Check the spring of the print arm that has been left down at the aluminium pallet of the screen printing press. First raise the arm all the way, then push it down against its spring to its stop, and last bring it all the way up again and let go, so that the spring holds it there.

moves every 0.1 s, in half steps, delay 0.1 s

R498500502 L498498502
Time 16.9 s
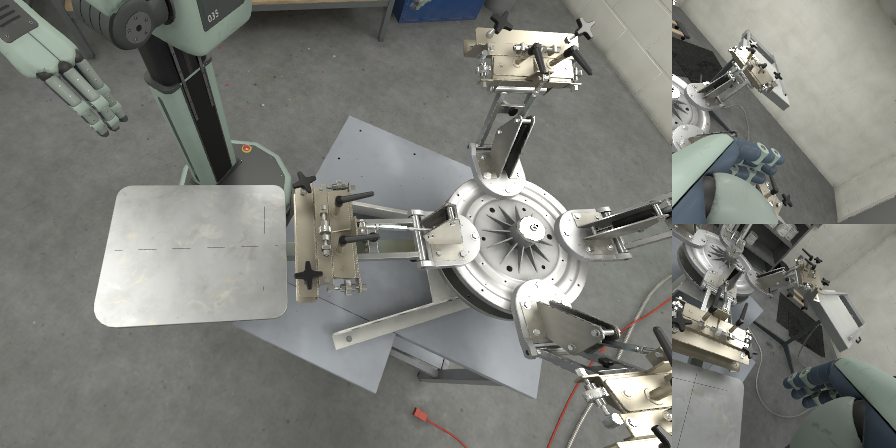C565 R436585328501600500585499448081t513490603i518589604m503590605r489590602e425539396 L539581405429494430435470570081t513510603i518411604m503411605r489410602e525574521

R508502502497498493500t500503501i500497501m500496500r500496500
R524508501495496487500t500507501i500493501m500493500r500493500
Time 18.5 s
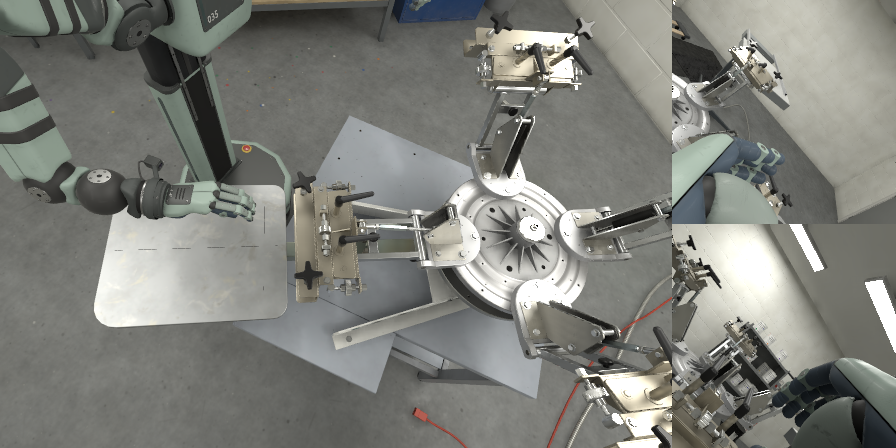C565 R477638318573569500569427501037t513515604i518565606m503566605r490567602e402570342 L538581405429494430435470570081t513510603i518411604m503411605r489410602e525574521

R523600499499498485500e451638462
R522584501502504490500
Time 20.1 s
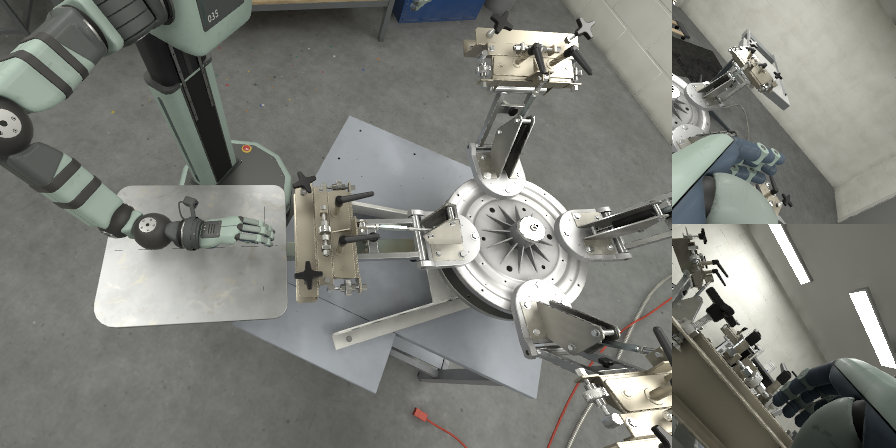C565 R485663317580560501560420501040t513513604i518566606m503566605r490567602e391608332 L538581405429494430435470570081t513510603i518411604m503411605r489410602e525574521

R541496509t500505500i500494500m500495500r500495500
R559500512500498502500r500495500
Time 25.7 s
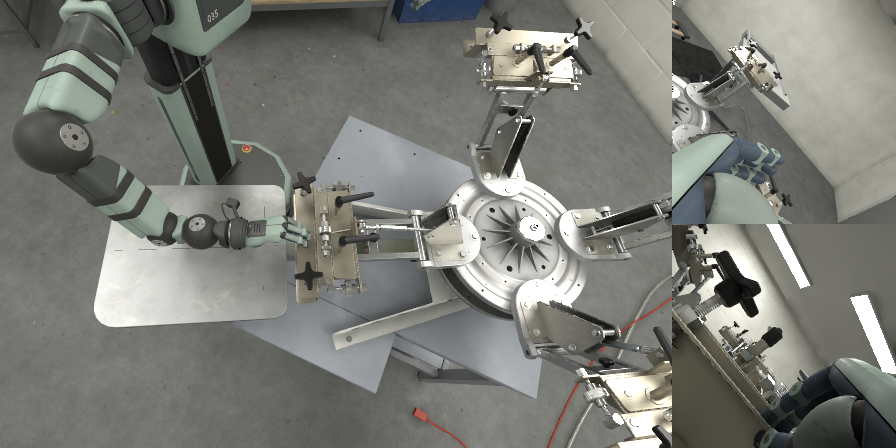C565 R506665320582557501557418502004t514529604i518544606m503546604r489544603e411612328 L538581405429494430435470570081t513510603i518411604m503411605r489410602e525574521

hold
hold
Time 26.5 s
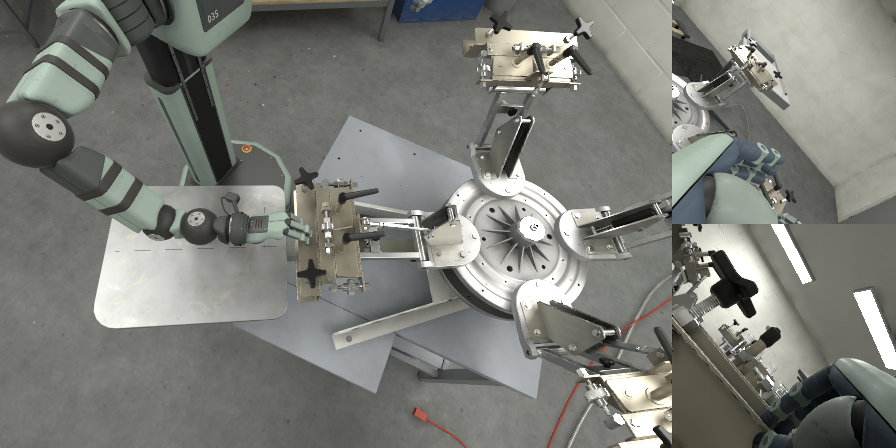C565 R507657320580560501560420501004t513527604i518542605m503544604r489543603e406605329 L538581404428494430435470570081t513510603i518411604m503411605r489410602e525574521

R551392510501500504500
R561396510
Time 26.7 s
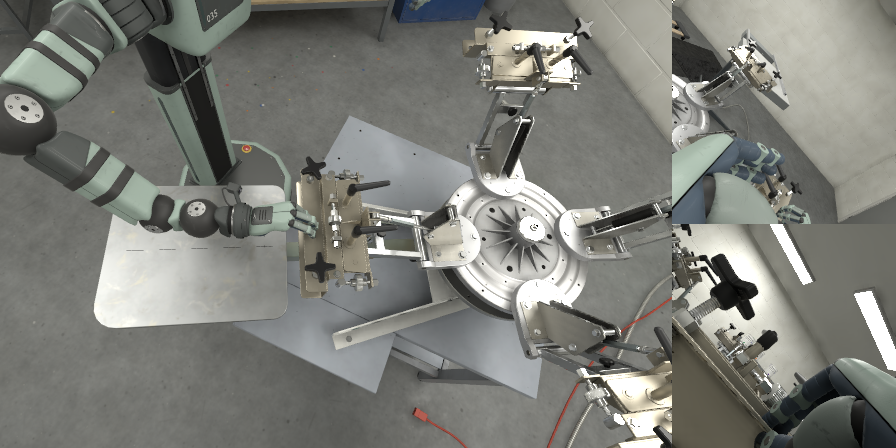C565 R510647320580561502560420501002t512528604i517542605m504544604r489543603e404600329 L538581405428494430435470570081t513510603i518411604m503411605r489410602e525574522

R570406508
R574418507501500506500
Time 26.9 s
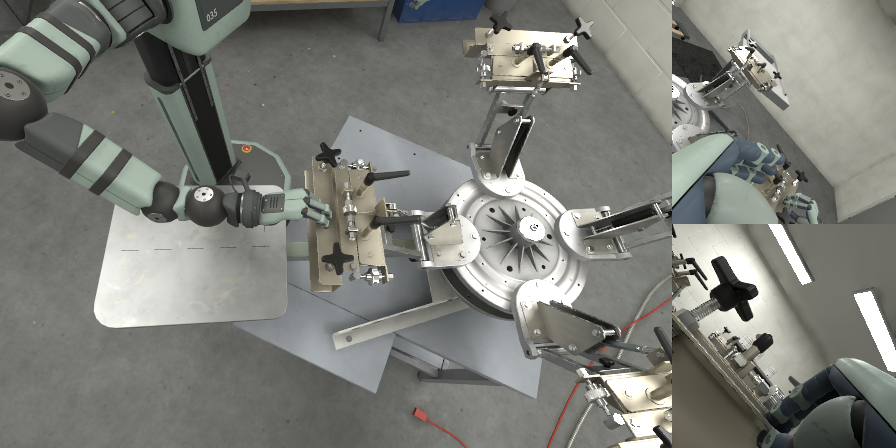C565 R515636321579561502561421501000t512531603i517543606m504544604r489543603e406593331 L538581405429494430435470570081t513510603i518411604m503411605r489410602e525574521

R570436508t505528484i499483491m500496498r501495498
R564448507
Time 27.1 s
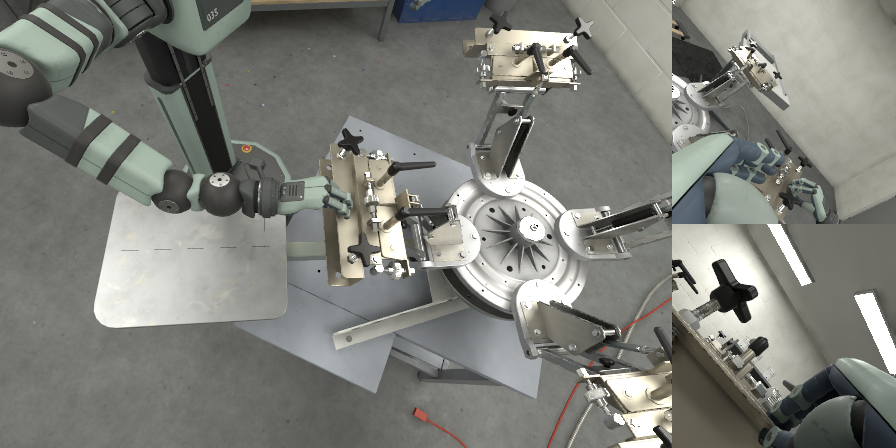C565 R523627322578562502562422501000t512532603i517543606m504544604r489544604e411588332 L538581405429494430435470570081t513510603i518411604m503411605r489410602e525574521

R548466507
R530480503
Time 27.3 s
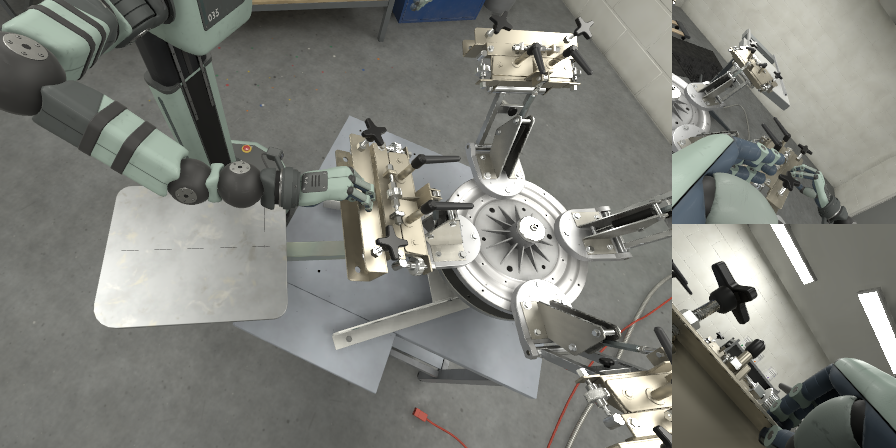C565 R531621323578563502563422502000t513533602i518544606m504545605r488544604e416584333 L539581405429494430435470570081t513510603i518411604m503411605r489410602e525574521

R512490501501500504500
R504492499i498483492 L492496500
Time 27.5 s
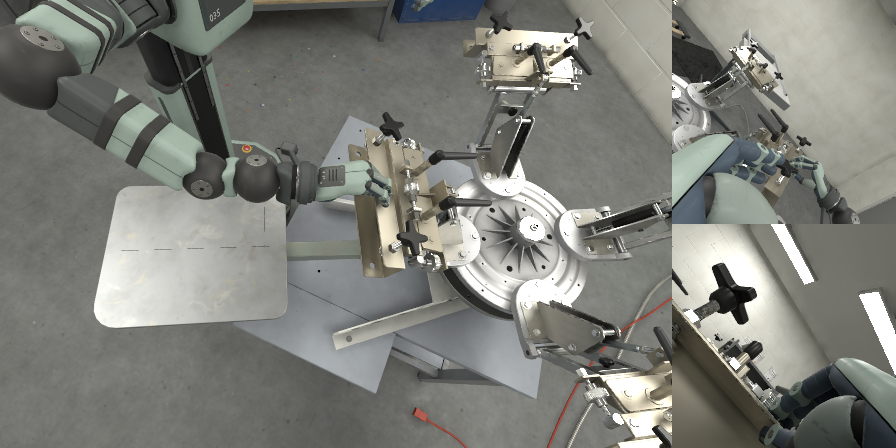C565 R536618323577563502563423501000t513533602i518544606m504545604r488544604e420583334 L539581405429494430435470570081t513510603i518411604m503411605r489410602e525574522

R504494501500500500500
hold
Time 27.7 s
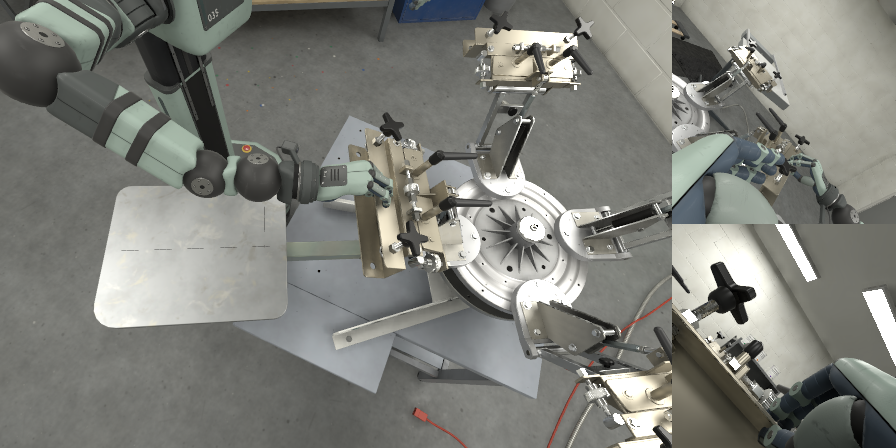C565 R536618323576565502564424501000t513532603i518543605m504544604r488544604e421582334 L538581405428494430435470570081t513510603i518411604m503411605r489410602e525574521

L501500504
R501494504
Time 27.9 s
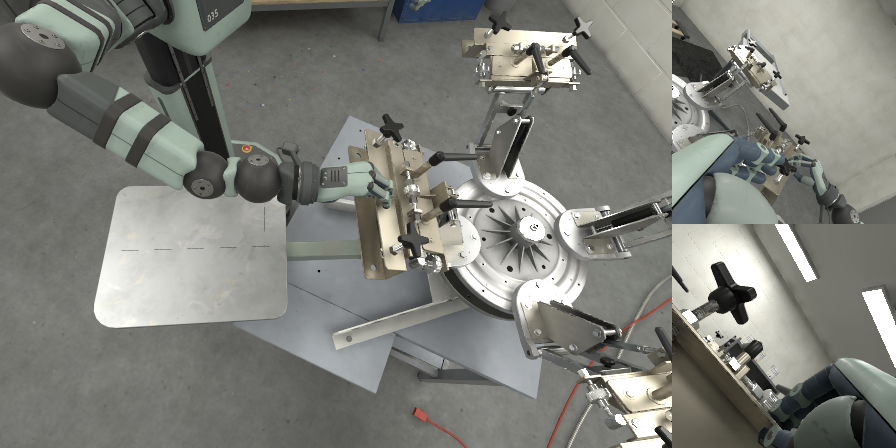C565 R536618322577564502564423501000t512532603i517543605m504544604r488544604e421582334 L538581404428494430435470570081t513510603i518411604m503411605r489410602e525574521

hold
Rt504522490i500488495m500498499r501496498 L499500504
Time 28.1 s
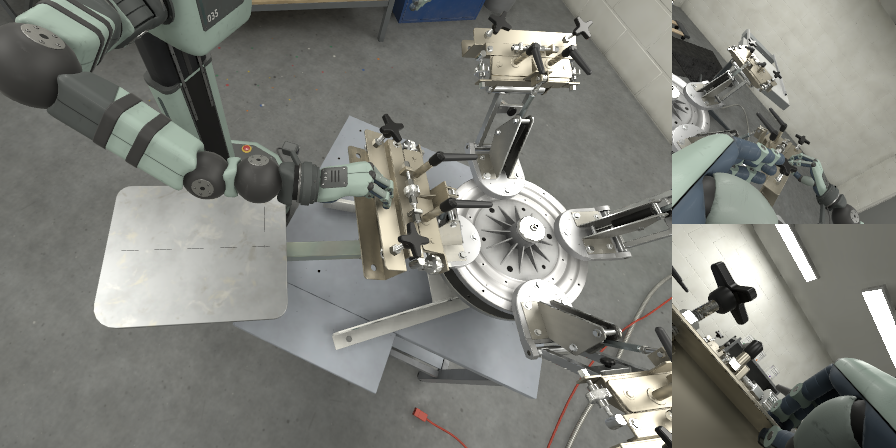C565 R536618322577564502564423502000t512532603i517543605m504544604r488544604e421582334 L538581405428494430435470570081t513510603i518411604m503411605r489410602e525574521

R499494506t501508498i500496499m500499500r500499500
R499494506t499500500i499500500m500501500r500501500
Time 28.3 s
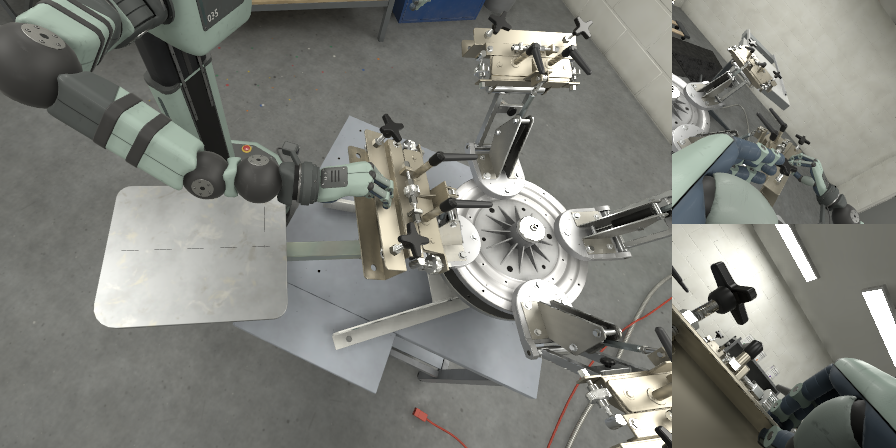C565 R536618322577564502564423501000t513532603i518543605m504544604r488544604e421582334 L538581405429494430435470570081t513510603i518411604m503411605r489410602e525574521

R497494505t499500499i497501500
Ri499502500m500502500r500502500
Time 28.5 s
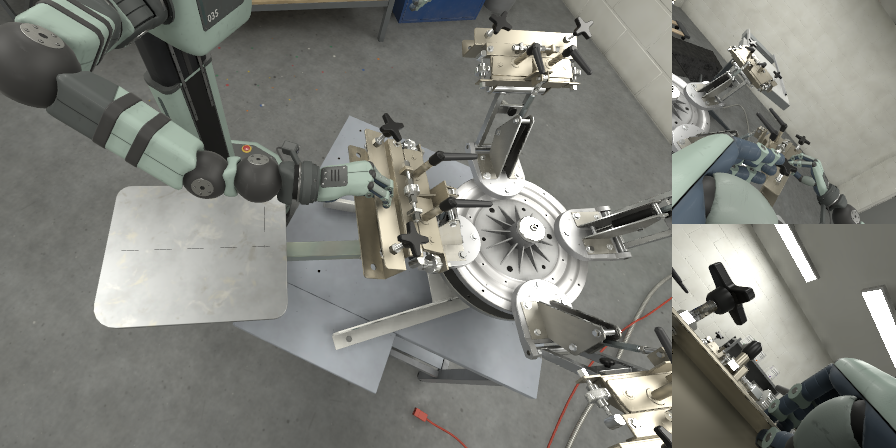C565 R536618323577564502564423501001t513530604i518543606m504544604r488544604e421582335 L538581405429494430435470570081t513510603i518411604m503411605r489410602e525574521

R494496501t501501499i500506501m500502500r500502500
R489496502t501500499i500506500m500504500r500504500
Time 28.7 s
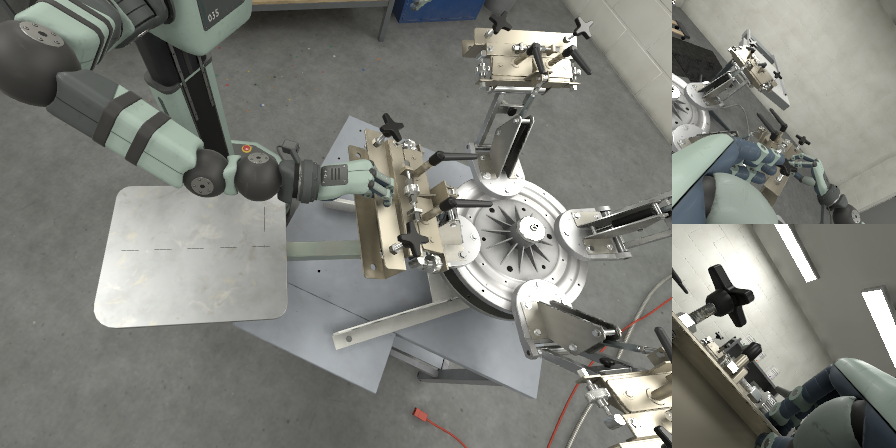C565 R536618323577564502564423502003t512527603i517542605m504545604r488545604e420582335 L539581405429494430435470570081t513510603i518411604m503411605r489410602e525574522

R481492502t501496500i500513499m500507500r501507499
R471488500t501491501i500514500m500511501r500514500 L497498503
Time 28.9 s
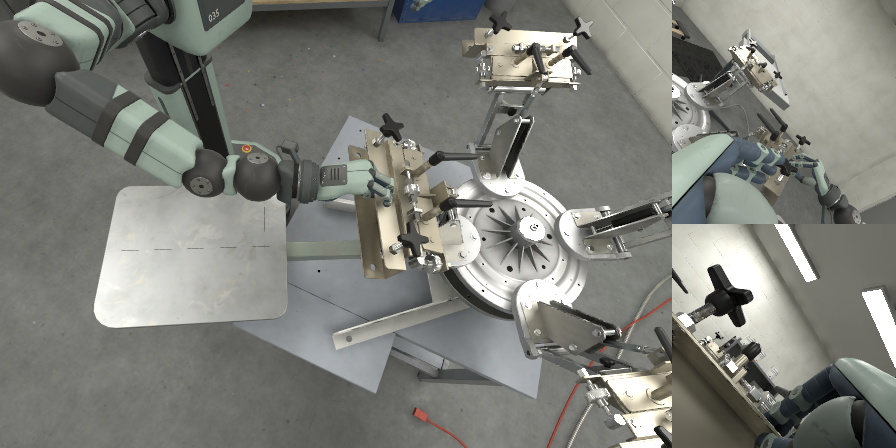C565 R535617323577564502564423501006t512527603i517544606m504547604r488546603e420582335 L539581405429494430435470570081t513510603i518411604m503411605r489410602e525574521

R453482497t500487501i500515500m500512501r501515499
R437478498t500487501i500513500m500513501r501510499
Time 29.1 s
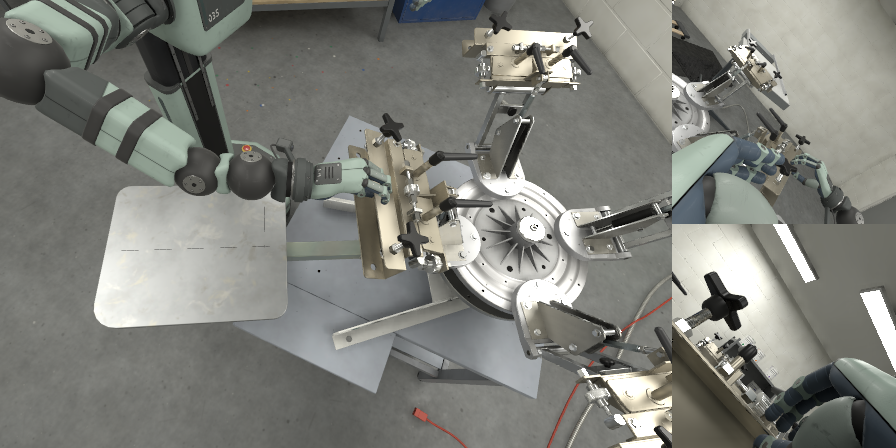C565 R533616323577564502564423501016t513524603i517552605m504552604r489552603e417581335 L538581405428494430435470570081t513510603i518411604m503411605r489410602e525574521

R420476498t500488500i500511499m500512500r501511499
R409478495t500489500i500511500m500512500r500511500
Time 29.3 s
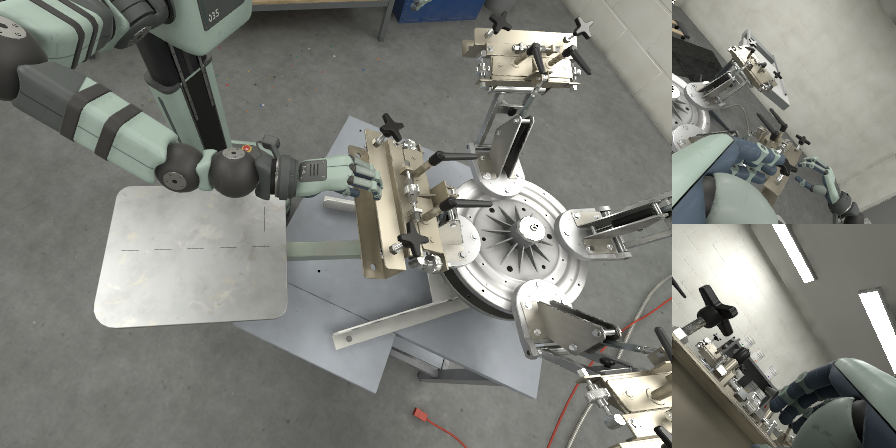C565 R526614322577564501564423502033t513515604i517561605m504560605r489561602e409581335 L539581405428494430435470570081t513510603i518411604m503411605r489410602e525574522

R411484496t500489500i500511500m500511500r500513500
R424490499502500500500t500489500i500511500m500511500r500512500
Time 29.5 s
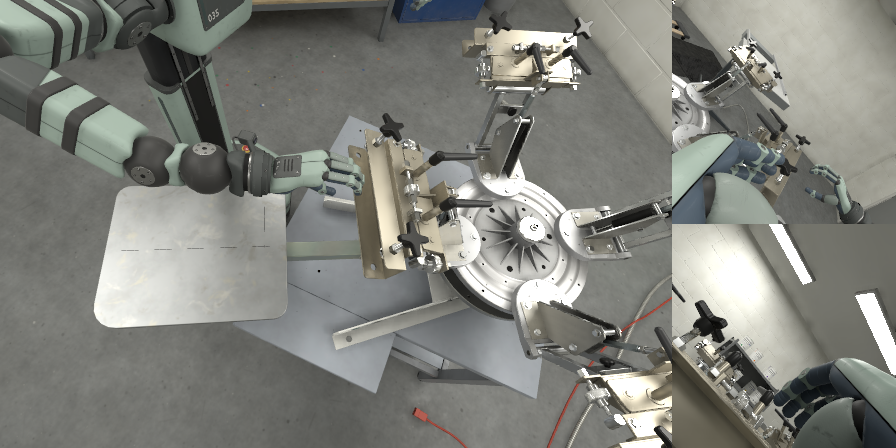C565 R516611321577564501564423502046t513509604i517568605m504568605r490568602e399582336 L539581405428494430435470570081t513510603i518411604m503411605r489410602e525574522

R452496501t500488500i500511500m500511500r500511500e495448530
R471496502500498500500t500489499i500511500m500512500r500510500e550400540 L500500502
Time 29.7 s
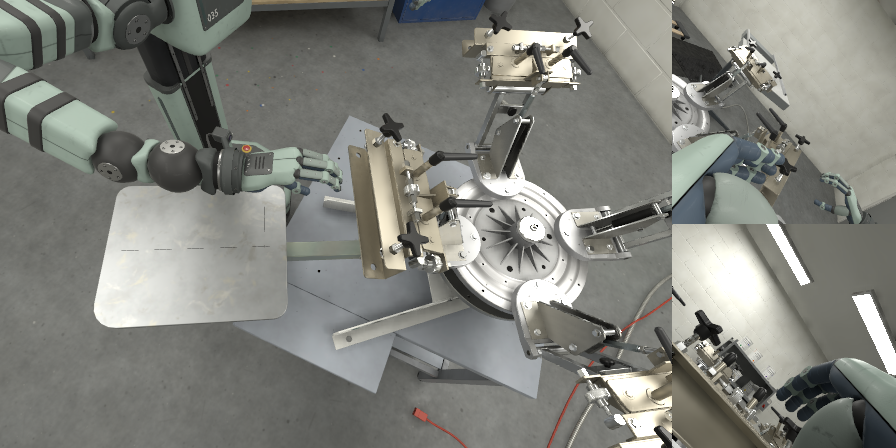C565 R507610320577564501564423501060t513502604i517575605m504575605r490575602e390584337 L538581405428494430435470570081t513510603i518411604m503411605r489410602e525574521

R481492504t500491499i500511499m500512500r500511500e542428530
R489494504m500508500e516476512
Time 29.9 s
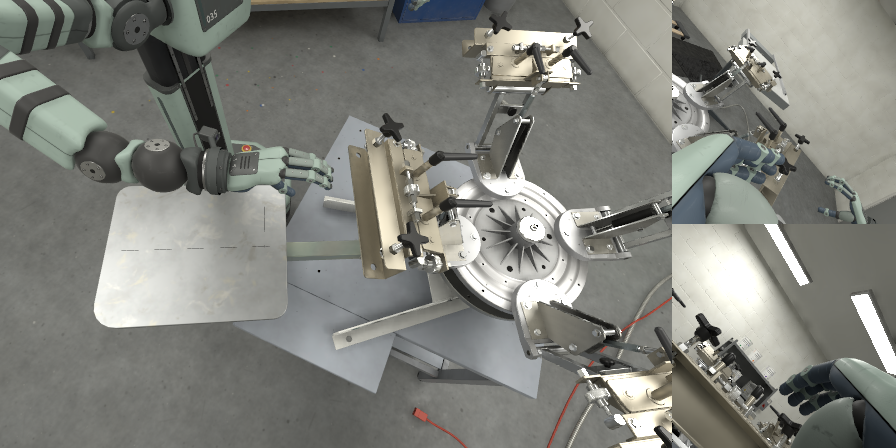C565 R504610320577564502564423501075t512494604i517583605m503582605r489582603e395573342 L538581405428494430435470570081t513510603i518411604m503411605r489410602e525574521

hold
hold
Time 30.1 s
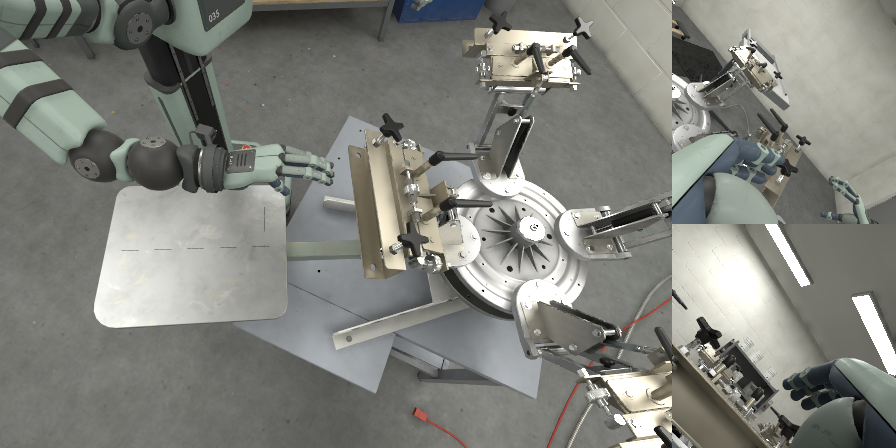C565 R503610320577564502564423501081t512490603i517589604m503589605r489589603e396570343 L539581405429494430435470570081t513510603i518411604m503411605r489410602e525574521

R496498501
hold
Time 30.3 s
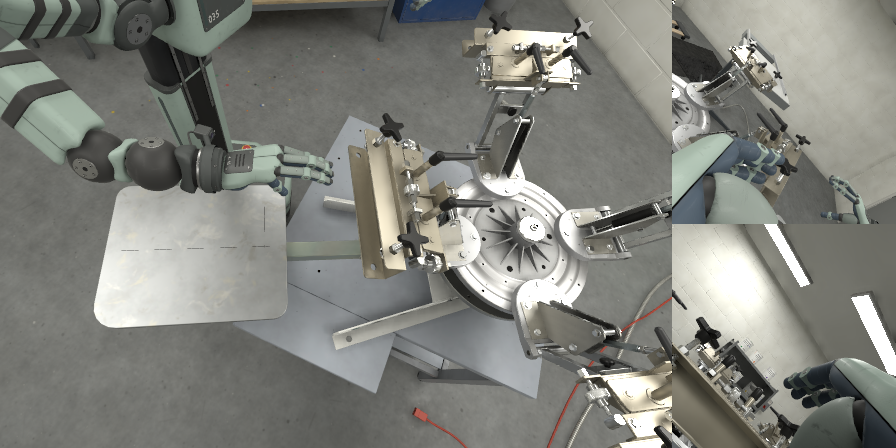C565 R503610320577564502564423501081t512489603i517589604m503590605r489590603e396570343 L538581405428494430435470570081t513510603i518411604m503411605r489410602e525574521

hold
hold
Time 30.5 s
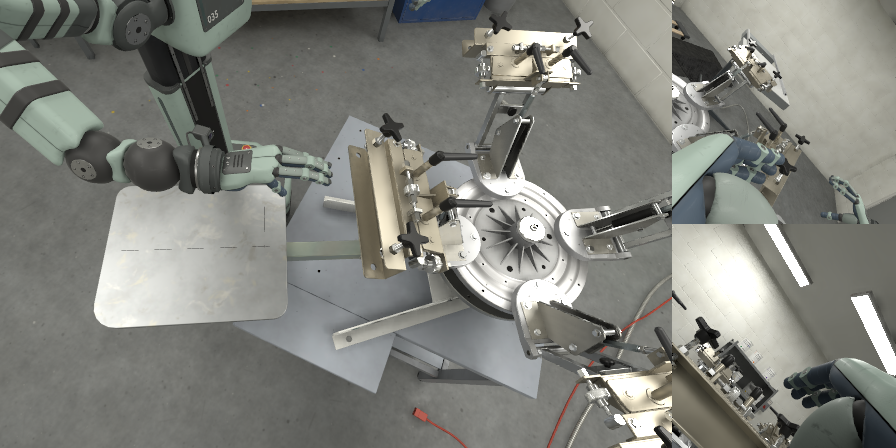C565 R502610320577564502564423501081t512489603i517589604m503590605r489590603e396570343 L538581405428494430435470570081t513510603i518411604m503411605r489410602e525574521

hold
hold
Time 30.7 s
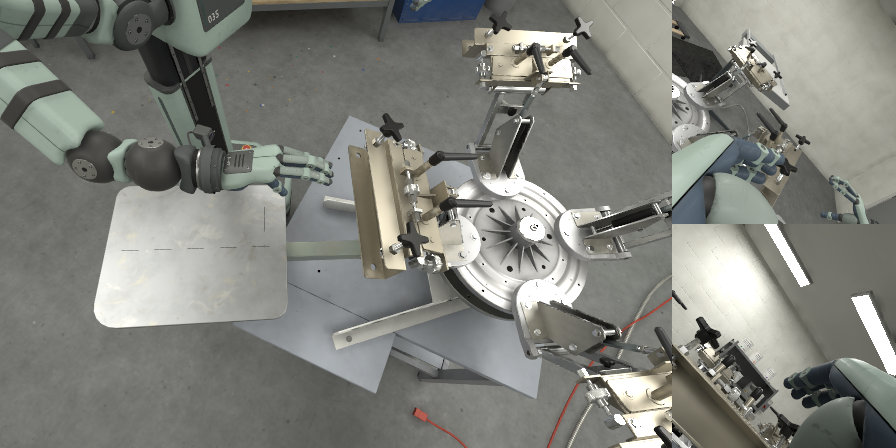C565 R503610320577564502564423501081t512489603i517589604m503590605r489590603e396570343 L538581405429494430435470570081t513510603i518411604m503411605r489410602e525574521

hold
hold
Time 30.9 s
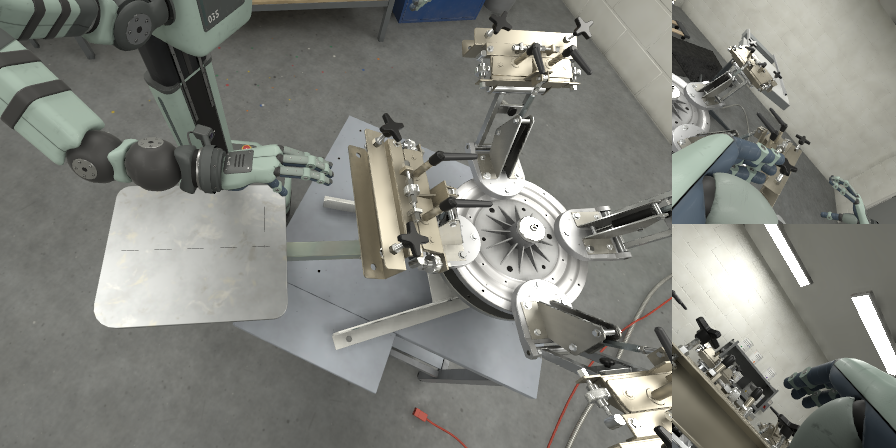C565 R503610320577564502564423501081t512489603i517589604m503590605r489590603e396570343 L538581405428494430435470570081t513510603i518411604m503411605r489410602e525574521

hold
hold
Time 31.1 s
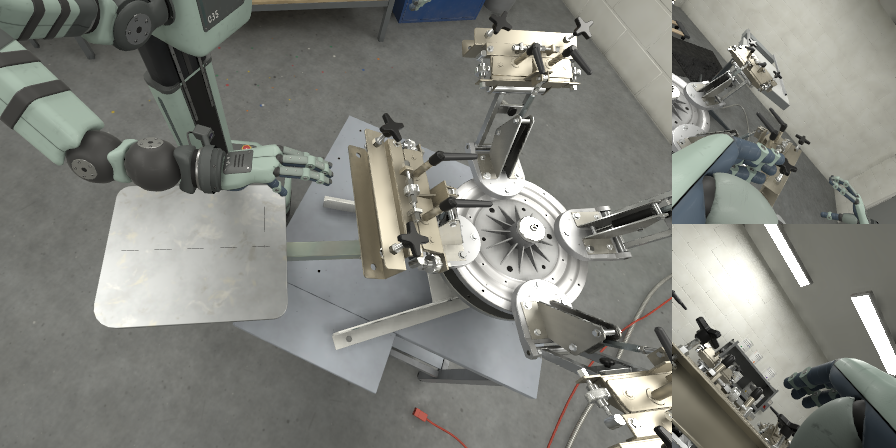C565 R502610320577564502564423501081t512489603i517589604m503590605r489590603e396570343 L538581405428494430435470570081t513510603i518411604m503411605r489410602e525574521

hold
hold
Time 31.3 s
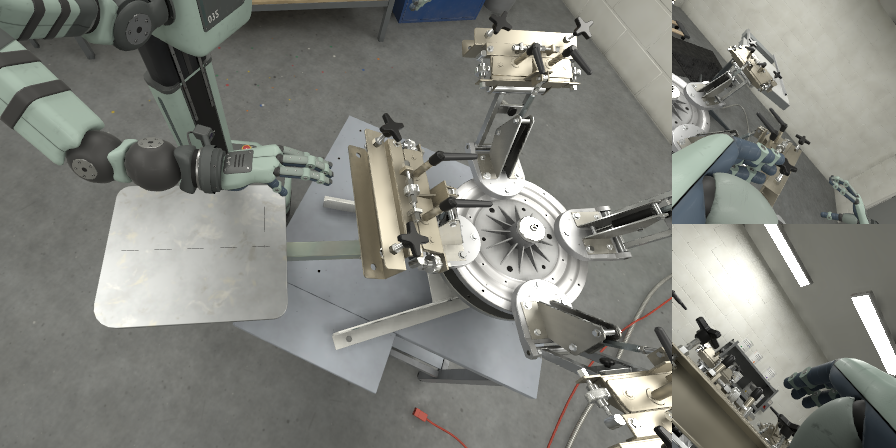C565 R503610320577564502564423501081t512489603i517589604m503590605r489590603e396570343 L538581405429494430435470570081t513510603i518411604m503411605r489410602e525574521

done
